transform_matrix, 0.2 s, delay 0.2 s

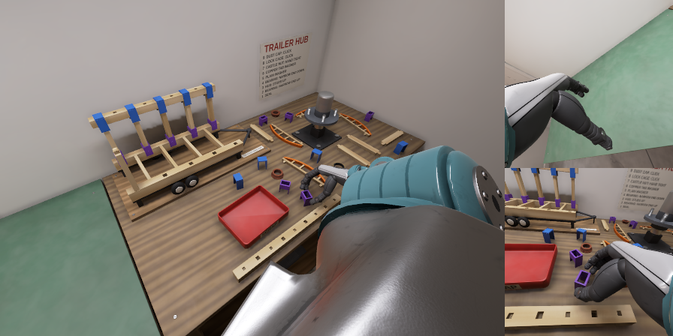R 214 -524 40, 36 45 -82, 78 -62 0, 44, tips 15 18 125, 21 77 126, 4 76 125. L 471 378 242, 0 0 -100, -100 0 0, 96, tips 15 12 123, 21 -106 124, 4 -106 125. Base. Head -54 44. Camera 98 -67 564, 42 -59 -69, -81 -58 0
right matrix: 0.510 0.784 0.355 0.214 0.642 -0.621 0.450 -0.524 0.573 -0.001 -0.820 0.040; gripper: 0.044; thumb: 0.015 0.018 0.125; index: 0.021 0.077 0.126; middle: 0.004 0.076 0.125
left matrix: 0.001 -1.000 -0.001 0.471 -1.000 -0.001 0.001 0.378 -0.001 0.001 -1.000 0.242; gripper: 0.096; thumb: 0.015 0.012 0.123; index: 0.021 -0.106 0.124; middle: 0.004 -0.106 0.125
base: 0.000 0.000 0.000
head: -0.949 0.760

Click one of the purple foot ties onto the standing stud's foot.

right matrix: 0.508 0.786 0.354 0.218 0.643 -0.619 0.451 -0.520 0.574 -0.002 -0.819 0.033; gripper: 0.029; thumb: 0.015 0.024 0.125; index: 0.021 0.067 0.126; middle: 0.004 0.068 0.125
